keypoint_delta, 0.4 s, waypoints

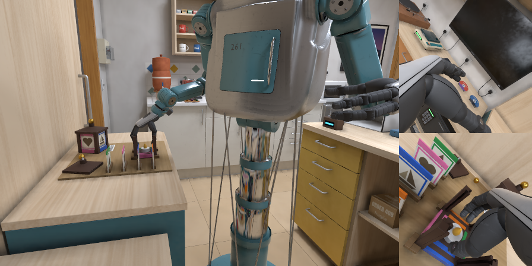R -238 308 1012, 0 100 0, -98 0 -21, 51, tips 15 14 124, 24 80 125, 6 80 125. L 255 49 446, -91 15 38, 36 -16 92, 96, tips 15 12 123, 21 -106 124, 4 -106 125. Base. Camera 375, 0 25 97, 100 -1 0

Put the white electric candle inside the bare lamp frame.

R500524501504500501495500500t500500500i500500500m500500500 L500500500
